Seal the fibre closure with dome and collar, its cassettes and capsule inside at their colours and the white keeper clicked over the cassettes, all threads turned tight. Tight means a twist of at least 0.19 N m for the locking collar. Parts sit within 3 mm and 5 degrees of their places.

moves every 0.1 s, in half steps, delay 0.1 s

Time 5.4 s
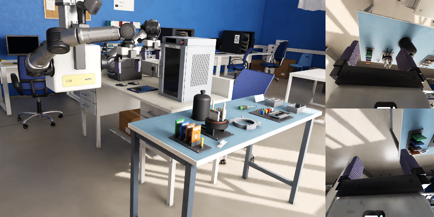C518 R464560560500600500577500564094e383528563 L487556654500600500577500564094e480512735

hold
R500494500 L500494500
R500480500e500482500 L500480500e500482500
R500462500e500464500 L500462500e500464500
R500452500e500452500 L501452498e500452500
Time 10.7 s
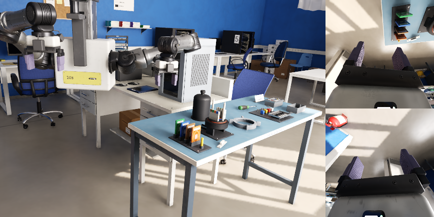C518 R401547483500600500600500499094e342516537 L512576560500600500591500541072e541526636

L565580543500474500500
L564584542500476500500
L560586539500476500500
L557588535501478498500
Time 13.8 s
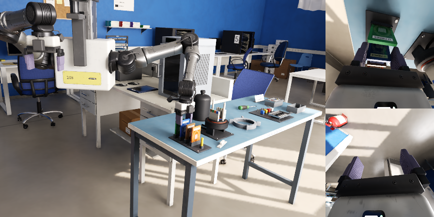C518 R401547483500600500600500499094e342516537 L535622575500600500577500563057e541528641

L524406511
L542402519
L558406529
L566412534
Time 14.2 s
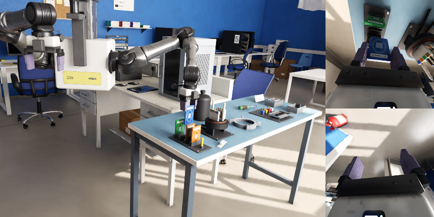C518 R401548483500600500600500499094e342516537 L543603578500600500577500563057e534519651

L574418537
L578422538
L583428540
L584434543
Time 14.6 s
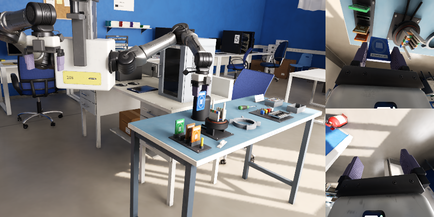C518 R401548483500600500600500499094e342516537 L559586586500600500577500563057e529516658

L588440544
L590446545
L587460542
L578476538
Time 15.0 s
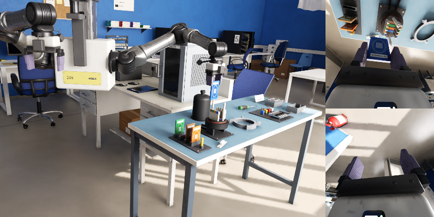C518 R401548483500600500600500499094e342516537 L577575595499600500577501563057e528516660

L558502529
L536522517
L517532506
L506528502
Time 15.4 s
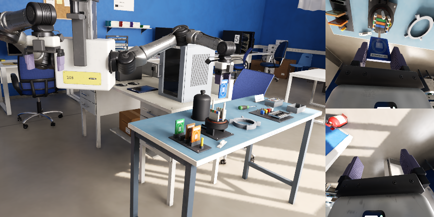C518 R401548483500600500600500499094e342516537 L586578600500600500577500563057e531519659

L500518500
hold
hold
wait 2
L500510500
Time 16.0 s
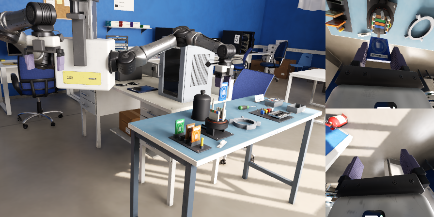C518 R401548483500600500600500499094e342516537 L586580600500600500577500563057e531520659

L501522498
L501536498
L501546498
L500552500
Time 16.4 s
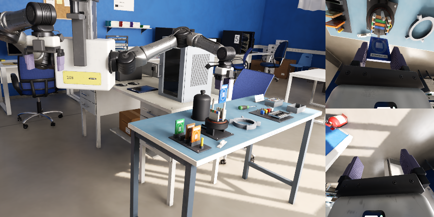C518 R401547483500600500600500499094e342516537 L586587599500600500577500563057e532522658

L500552500
L500552500
L500552500
L500556500
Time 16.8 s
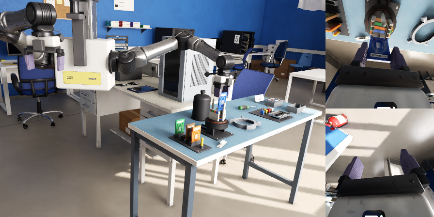C518 R401548483500600500600500499094e342516537 L586598599500600500577500563057e534526657

L500558500
L500548500
L500530500
L500514500
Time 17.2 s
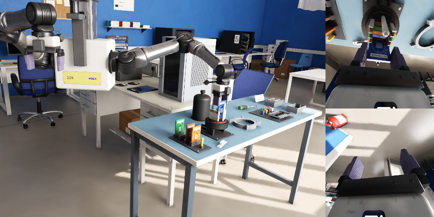C518 R401547483500600500600500499094e342516537 L586607599500600500577500563057e536529656

hold
hold
L500500500
hold
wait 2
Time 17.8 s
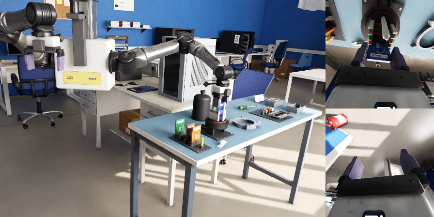C518 R401548483500600500600500499094e342516537 L586607599500600500577500563057e536529655

L500500500500500500510
L500500500500500500509
hold
hold
L500496500
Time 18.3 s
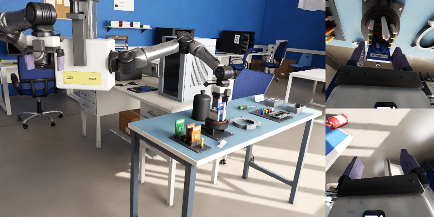C518 R401547483500600500600500499094e342516537 L586608599500600500577500563066e536529655

L500484500
L499466502
L499446502
L494436494500500500506
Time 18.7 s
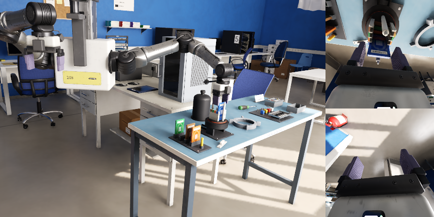C518 R401547483500600500600500499094e342516537 L586601600500600500577500563066e535527657

L482446479
L464466459
L443486439
L427504425
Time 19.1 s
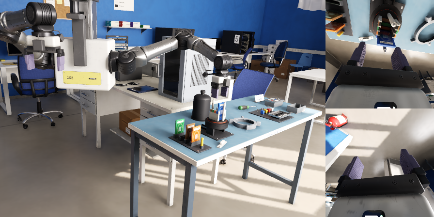C518 R401548483500600500600500499094e342516537 L579593592500600500577500563072e534523656

L422520417
L423532417
L425540418
L427548421
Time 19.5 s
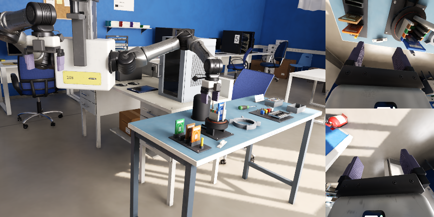C518 R401548483500600500600500499094e342516537 L563599575500600500577500563072e538524647

L430558424
L437564433
L451566448
L466560464
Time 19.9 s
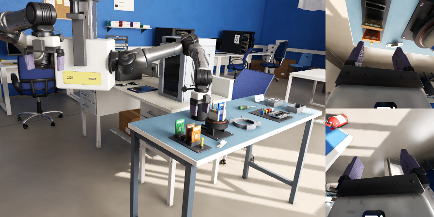C518 R401547483500600500600500499094e342516537 L550611561500600500577500563072e543532636

L483546483
L494528494
L500512500
hold
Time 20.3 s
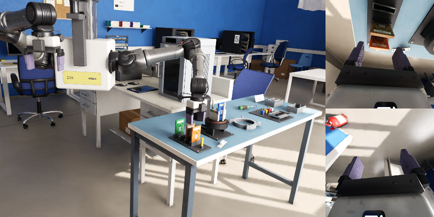C518 R401548483500600500600500499094e342516537 L548618559500600500577500563072e545535632

hold
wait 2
L502510501
L502522501
L500538500
